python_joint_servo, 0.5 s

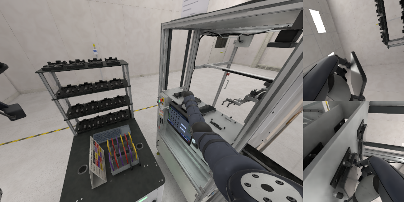R joints 56 33 14 37 -24 -43 -31, 641 -744 344, -14 -79 -60, 98 -18 0, 72, tips 15 -12 123, 16 105 124, 6 44 74, -10 40 67, -21 39 60. L joints 71 13 -23 121 -14 -100 -41, 558 240 777, 64 75 -18, -74 52 -43, 46, tips 16 -5 124, 16 -89 125, 6 -45 63, -10 -42 56, -22 -42 51. Torso joints 939. Base. Head -29 32. Camera 130 -43 823, 75 -41 -52, -48 -88 0
right.servo_j([0.971, 0.571, 0.236, 0.643, -0.420, -0.755, -0.545])
right.gripper.move(0.072)
right.move_thumb(0.015, -0.012, 0.123)
right.move_index(0.016, 0.105, 0.124)
right.move_middle(0.006, 0.044, 0.074)
right.move_ring(-0.010, 0.040, 0.067)
right.move_little(-0.021, 0.039, 0.060)
left.servo_j([1.241, 0.221, -0.394, 2.118, -0.246, -1.740, -0.713])
left.gripper.move(0.046)
left.move_thumb(0.016, -0.005, 0.124)
left.move_index(0.016, -0.089, 0.125)
left.move_middle(0.006, -0.045, 0.063)
left.move_ring(-0.010, -0.042, 0.056)
left.move_little(-0.022, -0.042, 0.051)
torso.move(0.939)
base.move(0.000, 0.000, 0.000)
head.move(-0.498, 0.550)

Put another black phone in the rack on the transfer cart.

right.servo_j([0.965, 0.571, 0.238, 0.650, -0.417, -0.757, -0.548])
right.gripper.move(0.053)
right.move_thumb(0.015, 0.001, 0.124)
right.move_index(0.016, 0.091, 0.125)
right.move_middle(0.006, 0.044, 0.075)
right.move_ring(-0.010, 0.041, 0.066)
right.move_little(-0.021, 0.039, 0.059)
left.servo_j([1.242, 0.221, -0.394, 2.118, -0.247, -1.741, -0.714])
left.gripper.move(0.031)
left.move_thumb(0.016, -0.032, 0.121)
left.move_index(0.017, -0.062, 0.123)
left.move_middle(0.007, -0.045, 0.063)
left.move_ring(-0.011, -0.042, 0.056)
head.move(-0.496, 0.549)
